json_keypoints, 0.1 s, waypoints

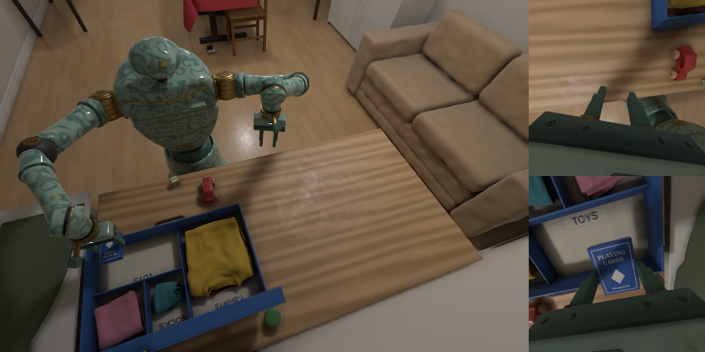R 675 -278 885, 0 0 -100, 0 -100 0, 66. L 479 324 980, 15 -8 -99, -34 -94 2, 38. Base. Camera 1040 103 1677, -51 20 -84, 31 95 4
{"right": {"points": [674.0, -277.7, 1004.5, 674.3, -235.5, 884.4, 674.7, -321.0, 884.7]}, "left": {"points": [460.4, 333.4, 1098.5, 468.9, 296.7, 980.9, 488.7, 351.5, 979.6]}, "base": [0.0, 0.0, 0.000]}

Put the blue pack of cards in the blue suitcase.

{"right": {"points": [683.5, -290.1, 995.6, 682.7, -249.2, 875.8, 685.4, -329.9, 875.4]}, "left": {"points": [460.8, 333.9, 1098.2, 468.9, 296.8, 980.7, 489.0, 351.5, 979.3]}, "base": [-0.2, 0.0, 0.000]}
